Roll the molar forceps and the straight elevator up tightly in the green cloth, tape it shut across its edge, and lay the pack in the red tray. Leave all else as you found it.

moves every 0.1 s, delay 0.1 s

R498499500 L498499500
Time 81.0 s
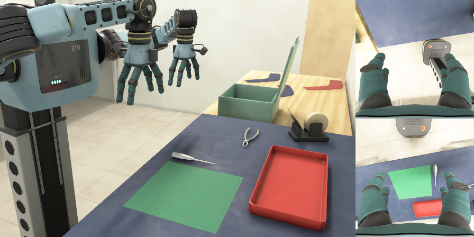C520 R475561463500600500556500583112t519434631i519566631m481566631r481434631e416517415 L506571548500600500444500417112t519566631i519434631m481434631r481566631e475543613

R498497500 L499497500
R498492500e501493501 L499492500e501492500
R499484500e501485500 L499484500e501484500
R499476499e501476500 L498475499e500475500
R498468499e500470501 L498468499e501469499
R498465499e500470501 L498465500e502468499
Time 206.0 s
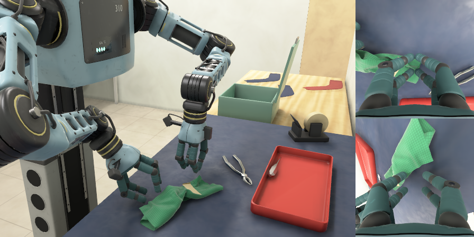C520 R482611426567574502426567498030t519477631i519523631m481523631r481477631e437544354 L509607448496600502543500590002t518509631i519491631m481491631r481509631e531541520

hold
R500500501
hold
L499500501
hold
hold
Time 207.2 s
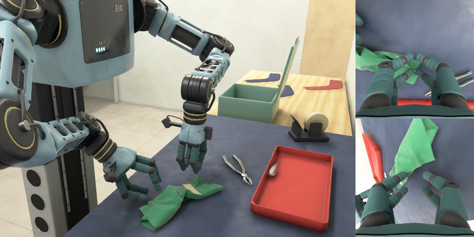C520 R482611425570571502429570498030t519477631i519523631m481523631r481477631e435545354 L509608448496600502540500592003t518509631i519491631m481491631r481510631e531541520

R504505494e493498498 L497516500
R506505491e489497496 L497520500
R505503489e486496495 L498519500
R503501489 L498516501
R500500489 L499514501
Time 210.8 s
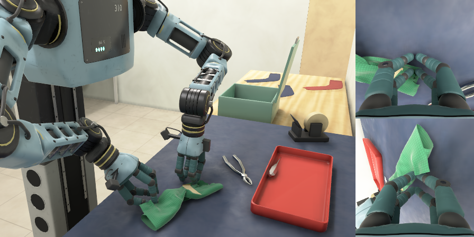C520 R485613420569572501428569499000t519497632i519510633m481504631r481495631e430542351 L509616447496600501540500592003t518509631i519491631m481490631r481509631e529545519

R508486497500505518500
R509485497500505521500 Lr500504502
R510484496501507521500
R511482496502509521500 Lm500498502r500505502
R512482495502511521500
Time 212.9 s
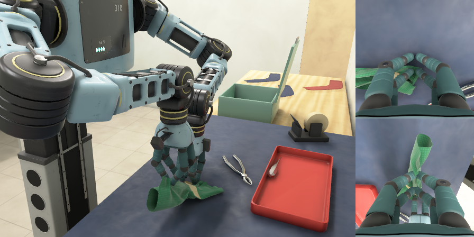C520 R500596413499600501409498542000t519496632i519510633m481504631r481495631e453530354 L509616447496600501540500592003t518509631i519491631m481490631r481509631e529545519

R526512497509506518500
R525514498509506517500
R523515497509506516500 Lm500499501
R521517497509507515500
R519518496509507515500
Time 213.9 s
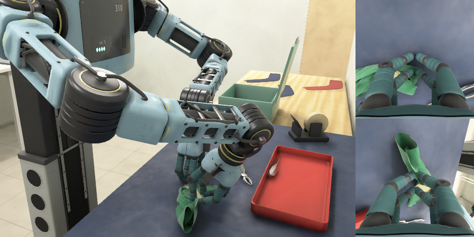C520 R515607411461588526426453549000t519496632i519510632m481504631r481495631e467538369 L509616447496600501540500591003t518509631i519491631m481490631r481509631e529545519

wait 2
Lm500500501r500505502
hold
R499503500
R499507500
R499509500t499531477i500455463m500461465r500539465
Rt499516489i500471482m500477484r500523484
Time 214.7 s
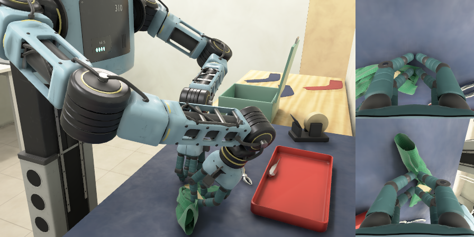C520 R515608410461588526427453549000t519496632i519510633m481504631r481495631e467539370 L509616447496600501540500591003t518509631i519491631m481490632r481510632e529545519

R500503501t499496497i500495495m500501497r500499497
Rt499489499i500505498m500510500r500490500 Lr500505501
Rt499489500i500507500
Rt500491501i500508501
Rt500497501i500503501
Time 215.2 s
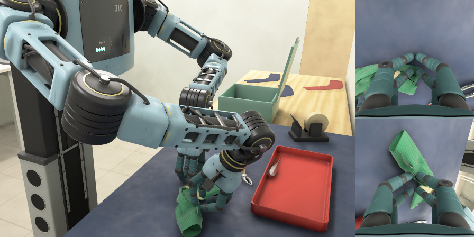C520 R515610410461588526427453549012t519486631i519514631m481512631r481487631e468539370 L508616447496600501540500591003t518509631i519491631m481491632r481510631e529545519

Rm500502500 Lm500499500
R498499499t500501500e501495498
R497498496e499496496 Lr500503501
R495498493e497496494
R494498492
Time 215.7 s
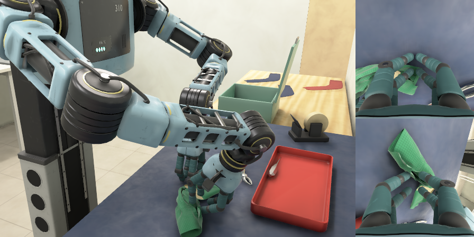C520 R514609410461588526427453549015t519484631i519515631m481515631r481485631e467538369 L509616447496600501540500591003t518509631i519491631m481490631r481510631e529545519

R494498492
Lr500503502
hold
hold
hold
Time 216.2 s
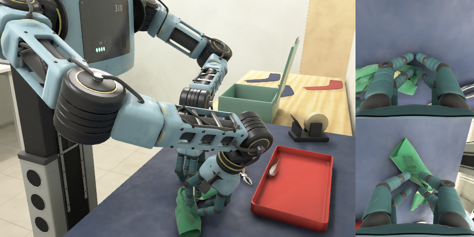C520 R513609407461588526427453549014t519485631i519515631m481515631r481485631e466538367 L509616447496600501540500592003t518509631i519491631m481490631r481509631e529545519

R497499497504502494500
R495498493508504488500
R492498489511505484500
R491498488512506482500
R492499488512505481500 Lr500504502
R493500489512504481500 Lr500504502
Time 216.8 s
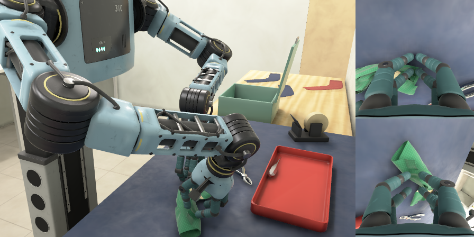C520 R511609404478590538422461548014t519485631i519515631m481515631r481485631e452538357 L509616447496600501540500592003t518509631i519491631m481491631r481509631e529545519

R493500490512503481500
R494500491512502482500
R495500494509502486500
R497500496
hold
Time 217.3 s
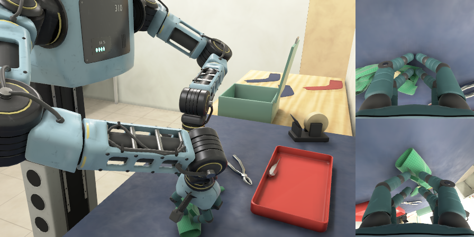C520 R509609401501586552416473546014t519485631i519515631m481515631r481485631e438539351 L509616447496600502540500592003t518509631i519491631m481491631r481509631e529545519

Lr500504502
hold
hold
Rt500505500i500494500m500496500r500505500
hold
Rt500505500i500494500m500496500r500505500
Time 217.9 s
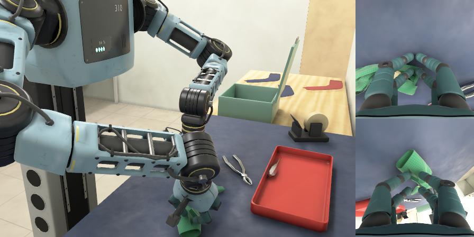C520 R509609400503585553415474546010t519487631i519513631m481514631r481487631e438539351 L509616447496600502540500592003t518509631i519491631m481491631r481509631e529545519

Rt500505500i500494500m500495500r500505500
Rt500505500i500494500r500505500
Rt500505500i500494500m500495500r500505500
Rt500506500i500494500m500495500r500505500
Rt500507499i500493499m500495500r500505500
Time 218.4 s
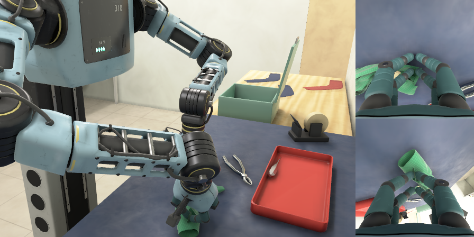C520 R509609401503585553415474546000t519492632i519507632m481508631r481494631e438539351 L509616447496600502540500592003t518509631i519491631m481491631r481509631e529545519

Rt500508499m500494500r500506500 Lr500505502
Rt500503498i500495498m500493499r500506499
Rt500511495i500484493m500488495r500512494
Rt500524486i500466478m500470480r500531479
Rt500534476i500454460m500458463r500543462
Rt500536473i500451453m500455457r500545456
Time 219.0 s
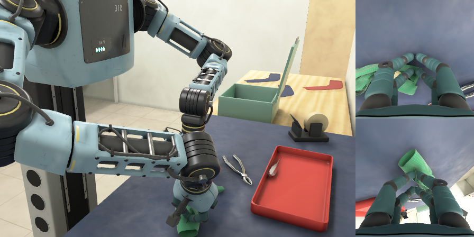C520 R509609401503585553415474546000t519495632i519507633m481505632r481496632e438539351 L509616447496600502540500592003t518509631i519491631m481491631r481510631e529545519

hold
hold
R502496502500498500500
R505489505499496500500
R509482507500494500500 Lm500499501
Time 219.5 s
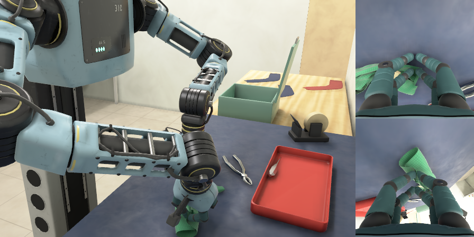C520 R510608401502585552415474545000t520496631i519508634m481505632r481496632e439538351 L509616447496600502540500592003t518509631i519491631m481491631r481510631e529545519

R511479510500492501500
R514479511500489502500 Lr500504501
R518481513501486504500
R521483514502484505500
R522485515502483506500e545496523
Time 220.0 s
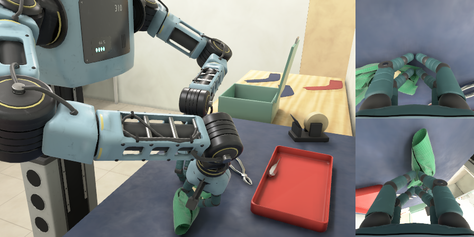C520 R516600405491584553410471531000t520496631i519508634m481505632r481496632e449538355 L508616447496600501540500592003t518509631i519491631m481491631r481510631e529545519

R518488513502486505500 Lm500498501
R512492509501491503500
Rt498533475
Lm500498501
Lr500503502
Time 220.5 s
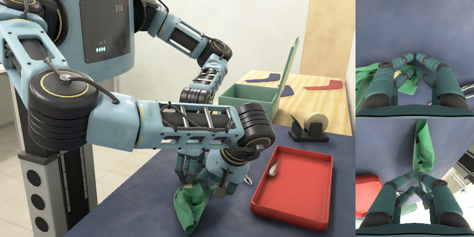C520 R520597408480583552408466519000t520497631i519508634m481505632r481496632e458537360 L509616447496600501540500591003t518509631i519491631m481491631r481510631e529545519

Lm500497501
R499500501
hold
hold
hold
Lm500498500
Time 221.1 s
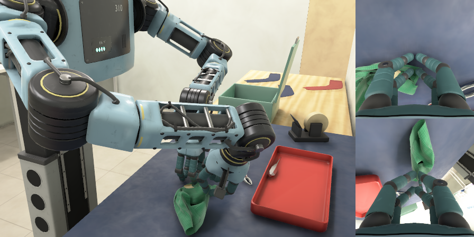C520 R520597408480583552408466519000t520497631i519508634m481505632r481496632e458537360 L509616447496600501540500592003t518509631i519491631m481490631r481510631e529545519

hold
hold
hold
hold
Lm500499501
hold
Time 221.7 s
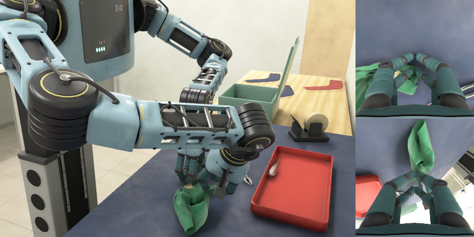C520 R520597408480583552408466519000t520497631i519508634m481505632r481496632e458537360 L509616447496600502540500592003t518509631i519491631m481490631r481509631e529545519

hold
hold
Lm500499501
hold
hold
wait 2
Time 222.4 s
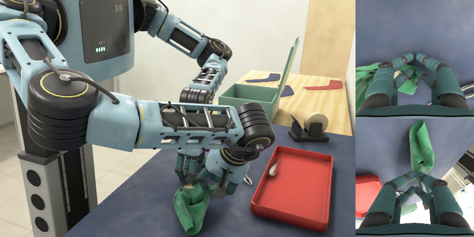C520 R520597408480583552408466519000t520497631i519508634m481505632r481496632e458537360 L509616447496600501540500592003t518509631i519491631m481490631r481510631e529545519

Lm500499500
hold
R499504500 L500502501
R498509499 L500501501
R498513499 L499500501
R497514498 Lt500506500i500494500m500494500r500510501
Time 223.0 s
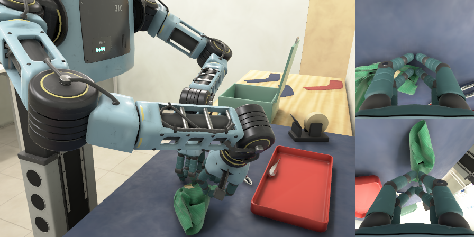C520 R520599408480583552408466519000t521497631i519508634m481505632r481496632e458537361 L509616447496600502540500592003t518509631i519491631m481490631r481509631e529545519

R497514499 L499498501t500518500i500482500m500481500r500525500
R497513499 L499496501t500518500i500482500m500483500r500528499
R498509500 L500488501t500512500r500525498
L499480501500501500500r500507499
L498478500500503500500r500495500
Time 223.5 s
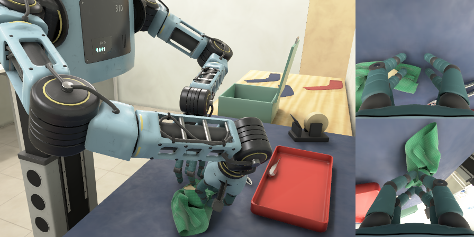C520 R519604407480583552408466519000t521497631i519508634m481505632r481496632e458539361 L509614447496600502540500592038t518527631i519473631m481473631r481537631e530544519

L497481499500507500500r500491501
L496488498500513500500
L496492497500518500500r500496500
L496495496500521500500
L495496495500523500500
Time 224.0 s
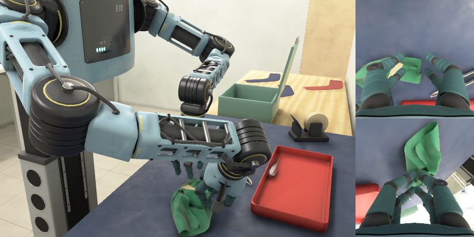C520 R519604407480583552408466519000t521497631i519508634m481505632r481496632e458539362 L508608447496600502553500585040t518528631i519472631m481472631r481529631e531541518

L495497495500524500500
L494497496500524500500
L494498496500523500500e503492489
L494498496500523500500
L495498496500523500500
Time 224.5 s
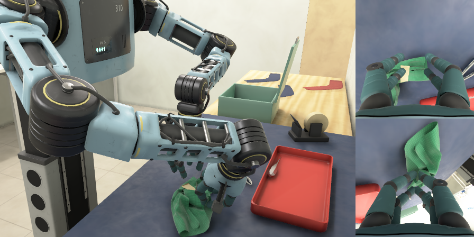C520 R519604407480583552408466519000t521497631i519508634m481505632r481496632e458539361 L506607445497600503578500563040t518528631i519472631m481472631r481528631e532539514

L495497496500522500500
L496498497500516500500
L497498499500509500500
L498499500
hold
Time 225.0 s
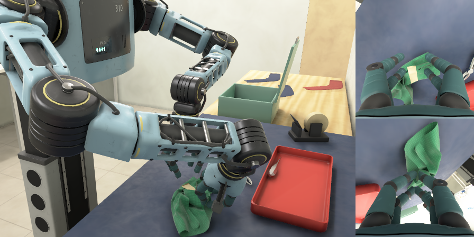C520 R519604407480583552408466519000t521497631i519508634m481505632r481496632e458539361 L504606443498600504590500543040t518528631i519472631m481472631r481528631e532538511

hold
L497504497500490500500
L495508494500480500500
L493511492500472500500
L494512492500470500500
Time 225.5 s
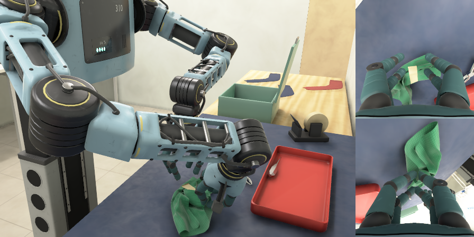C520 R519604407480583552408466519000t521497631i519508634m481505632r481496632e458539361 L503608441497600504582500557040t518528631i519472631m481472631r481528631e531540510

L495513494500477500500
L496513497
L498513499
L499513500
L499514501
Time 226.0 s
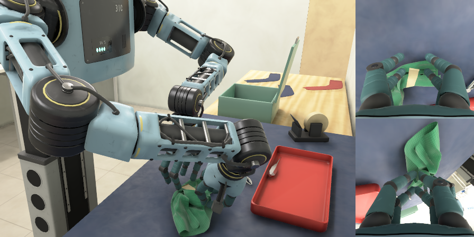C520 R519604407480583552408466519000t521497631i519508634m481505632r481496632e458539361 L502614440496600504569500572040t518528631i519472631m481472631r481528631e529544509

R498498501 L499513501
R496489501499499499500 L499509501
R493478502499498498500
R491469503499497496500
R490465503499496496500
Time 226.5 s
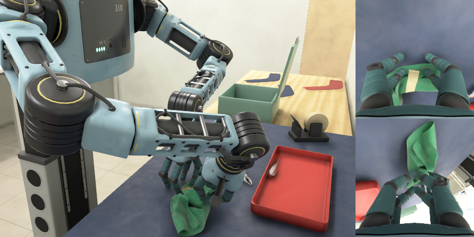C520 R518599407481584551407468518000t521497631i519508634m481505632r481496632e456537359 L502616440497600503569500572040t518528631i519472631m481472631r481528631e528545508

R490465503500496496500e491485487
R490467503500496496500
R491473503500497497500
R492478503500497498500
R493482503500497498500 Lm500499501r500499501
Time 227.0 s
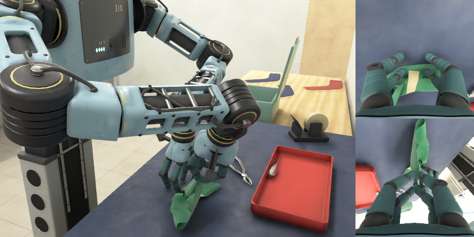C520 R514587408484585550405474514000t521497631i519508634m481505632r481496632e452532354 L502616440497600503569500572040t518528631i519472631m481472631r481528631e528545508

R494484503500497498500
R494485504500497498500
R493485504500497498500
R493485504500497498500
R493484503500497498500
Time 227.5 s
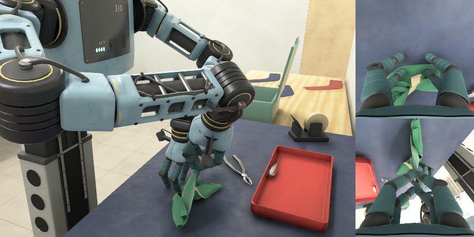C520 R512581409484586549403477510000t521497631i519509634m481505632r481496632e450530353 L502616440497600503569500572040t518528631i519472631m481472631r481528631e528545508

R494484503500496498500
R494485503500497498500
R496489503 Lm500498501
R497494502500499499500
hold
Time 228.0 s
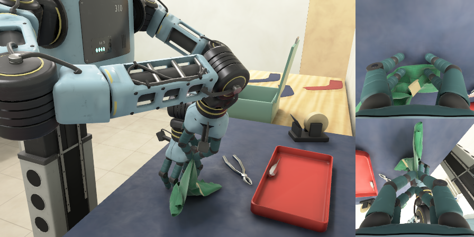C520 R510576410485586548402479507000t521497631i519509634m481505632r481496632e449529352 L502616440497600503569500572040t518528631i519472631m481472631r481528631e528545508

hold
Lm500498500
hold
hold
hold
hold
hold
hold
R500499500
hold
hold
Lm500498501
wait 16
R500498500
R501496499
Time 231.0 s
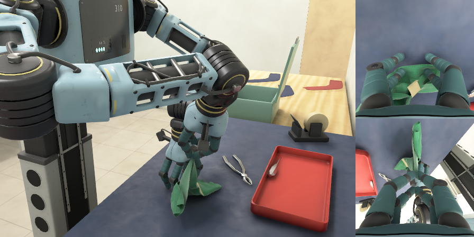C520 R510575410485586548402479506000t521497631i519508634m481505632r481496632e449529352 L502616440497600503569500572040t518528631i519472631m481472631r481528631e528545508

R501494499
R501494498
R501494498
R501494498
R501494498
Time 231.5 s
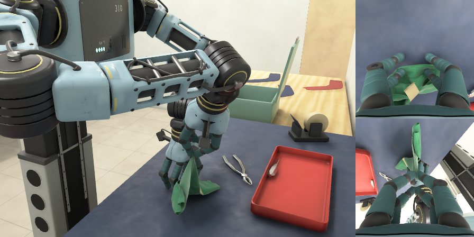C520 R510574410485586548402479506000t521497631i519508634m481505632r481496632e449528352 L502616440497600503569500572040t518528631i519472631m481472631r481528631e528545508

R501494498
R501495499
hold
hold
hold
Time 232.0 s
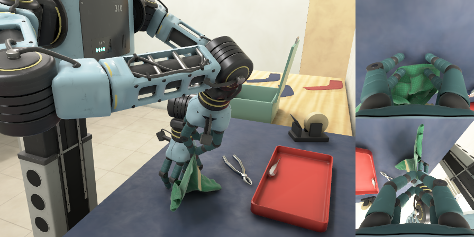C520 R511572409485586548402479506000t521497631i519508634m481505632r481496632e449527352 L502616440497600503569500572040t518528631i519472631m481472631r481528631e528545508

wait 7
L499502501
L499501501
L499499501
L499497501
L498491505
L497485509500500500500t500495500i500505500m500505500r500494500
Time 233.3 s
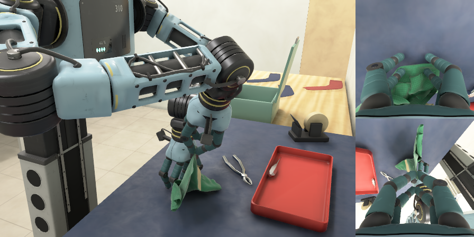C520 R511572409485586548402479506000t521497631i519508634m481505632r481496632e449527351 L502616440496600503569500572040t518528631i519472631m481471632r481528632e529545509

L497479514499499500500
L499476519497498501500t500495500i500505500m500506500r500494500
L506477524492494502500t500497499i500505499m500506498r500494498
L514480529487489504500t500488496i500519494m500520493r500481493
L521485529484486505500t500495499i500508498m500509498r500492498
